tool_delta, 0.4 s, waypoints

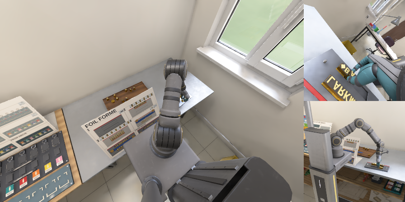R 255 732 479, -5 100 5, 66 7 -74, 5, tips 13 27 105, 13 53 106, 5 37 57. Base. Head -34 58. Camera 767, 0 84 54, 100 0 0

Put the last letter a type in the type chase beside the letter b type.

R503498505491500500495t500505499i500496499m500500500 B500500500
